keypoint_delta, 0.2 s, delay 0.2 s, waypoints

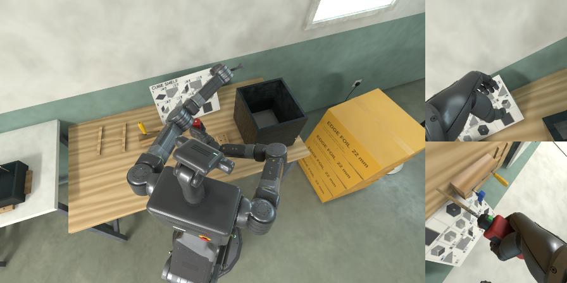R -100 1029 740, 3 6 100, -100 7 3, 0, tips 16 36 121, 22 55 123, 5 44 119, -12 49 120, -26 90 109. L 38 918 976, 10 96 26, 38 21 -90, 47, tips 15 -16 124, 21 -78 126, 4 -78 125, -13 -79 121, -27 -80 109. Base. Camera 2033, -1 86 51, 100 2 0

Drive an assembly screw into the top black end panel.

R499500500t502529488i497483493m500500500r500496498l500499500 L499500498499500509502500500t500499500i500500500m500500500r500500500l500500500 B500493418
